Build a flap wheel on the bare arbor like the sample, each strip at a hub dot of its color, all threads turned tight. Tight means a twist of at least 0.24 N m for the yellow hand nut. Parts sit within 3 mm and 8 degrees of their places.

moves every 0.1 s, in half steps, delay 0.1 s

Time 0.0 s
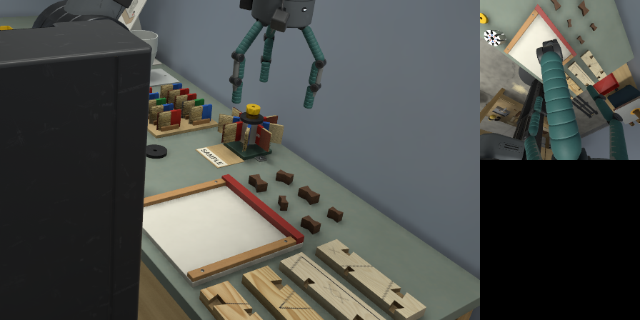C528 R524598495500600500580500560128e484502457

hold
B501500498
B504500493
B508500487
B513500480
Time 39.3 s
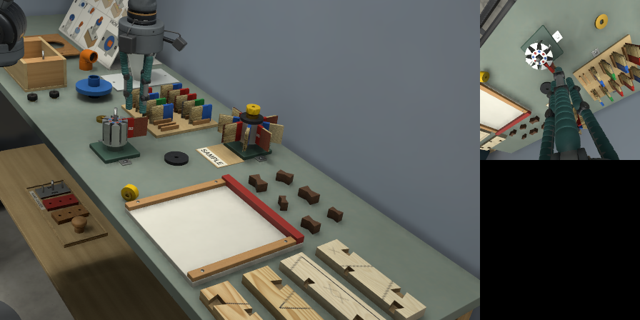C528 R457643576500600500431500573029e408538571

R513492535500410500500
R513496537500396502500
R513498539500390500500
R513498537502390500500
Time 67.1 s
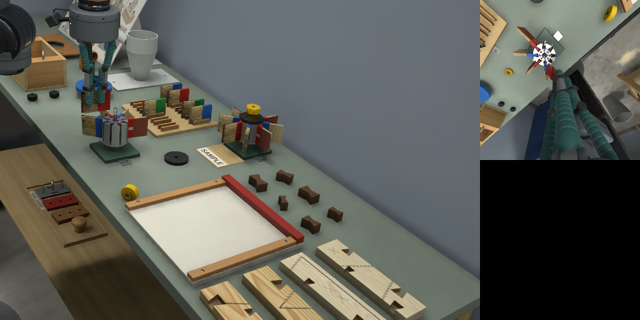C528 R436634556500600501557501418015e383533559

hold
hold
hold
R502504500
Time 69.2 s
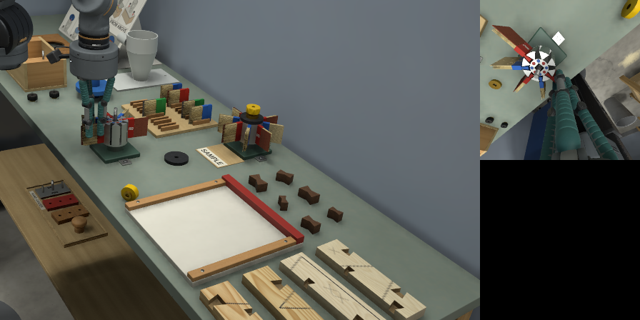C528 R436654555500600500557500418015e399534562

hold
hold
R500486500
R500462500e466496517
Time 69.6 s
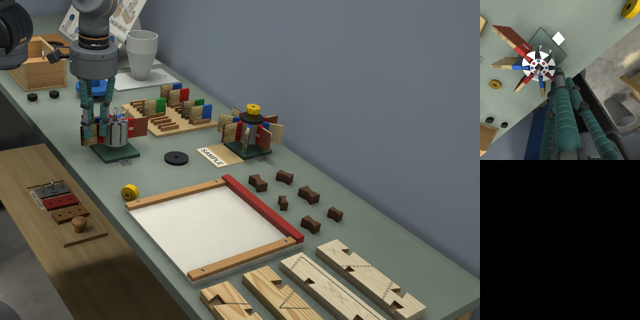C528 R436654555500600500557500418025e399534562

R509434507
R521410521
R544408541498500500505
R567428564
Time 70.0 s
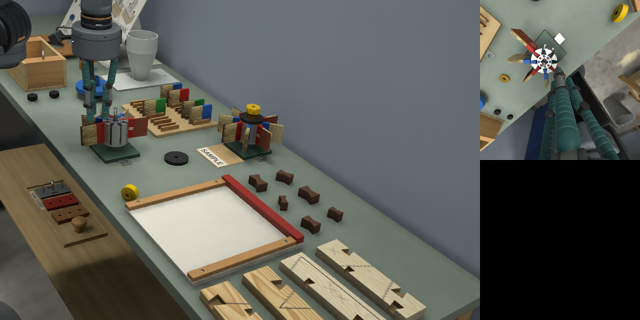C528 R438641557500600500557500418025e390533566

R583454582
R591474591
R593488593
R595496592
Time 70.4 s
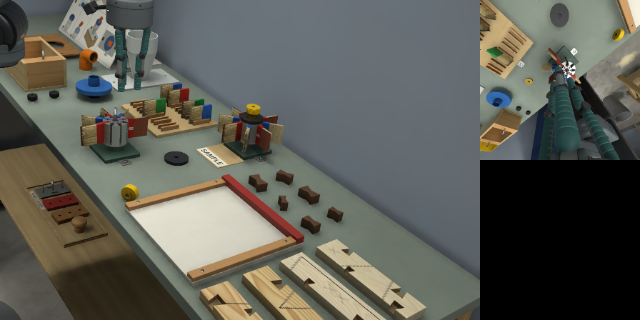C528 R454629573499600499557500418030e399535570

R595500594
R595502592
R595510592
R593522591
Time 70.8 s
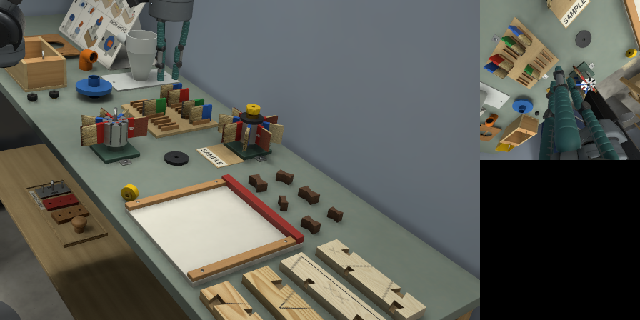C528 R473628592499600499557500418030e418544578

R581550580
R564582560
R541590539
R521576519
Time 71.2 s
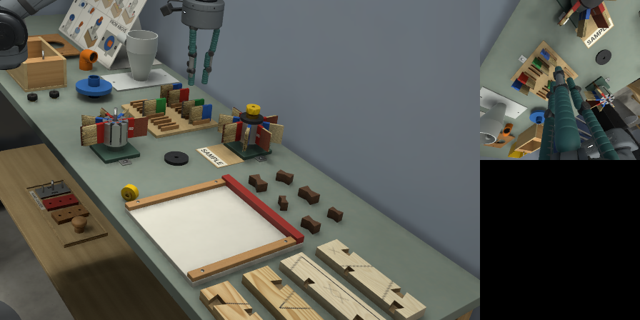C528 R489638609499600499557500418030e436561587

R507548509
R503522504
hold
hold
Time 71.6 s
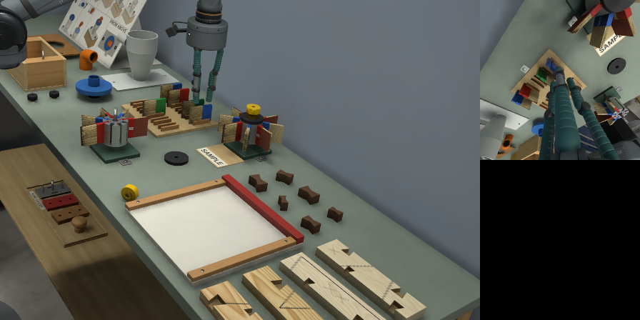C528 R492649611500600499557500418030e439566589

hold
R500510500500498500500
R502522500
R502536502500498500500
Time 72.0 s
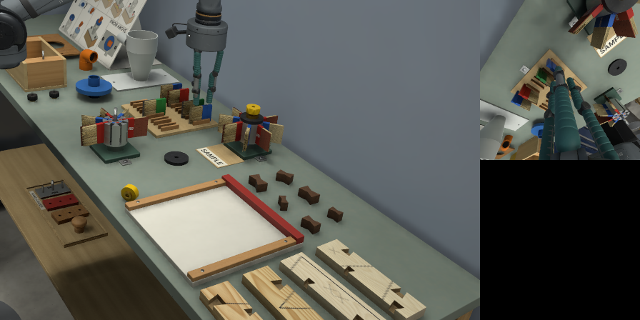C528 R492651611500600500558500418030e439566589

R500542502
R498536500
R500524500500500500479
R502512498
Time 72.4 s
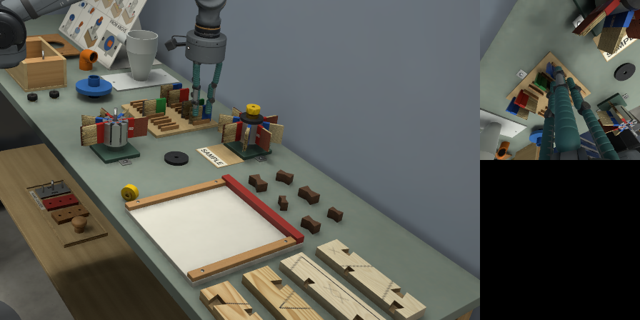C528 R492659612500600500558500419030e440569590

hold
R500500500
hold
hold
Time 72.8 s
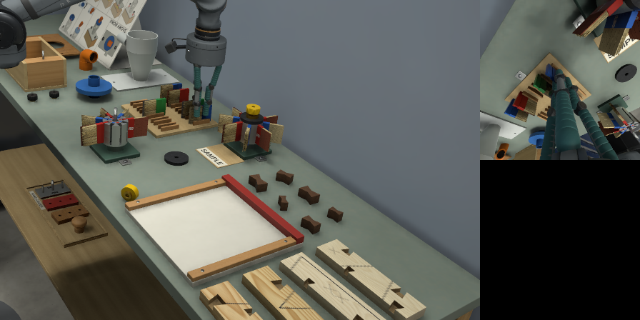C528 R492660611500600500558500419016e440569590

hold
hold
R500500500500500500504
hold
hold
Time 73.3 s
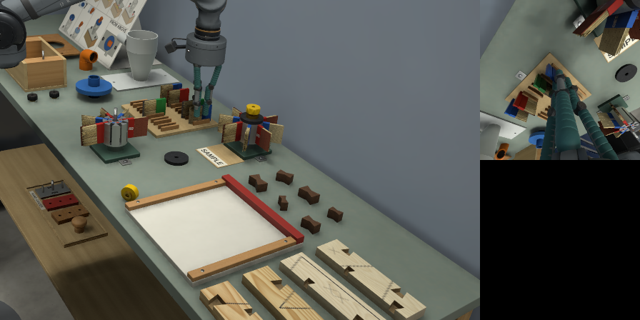C528 R492660612500600500558500419015e440569590

R500482500
R500460500
R500426498
R495400495500498500500
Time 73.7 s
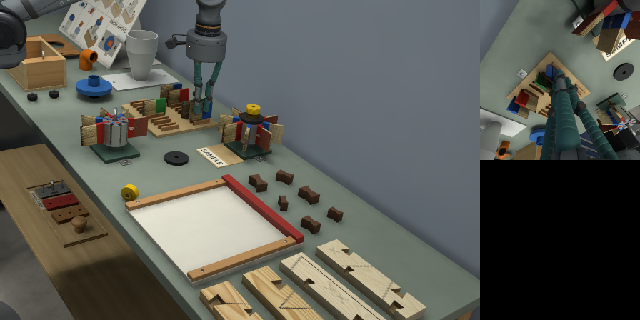C528 R492656612500600500558500419015e440568590

R478390475500492500500
R461396449500486500500
R439416423500476502500e435422454
R425442405499468504500
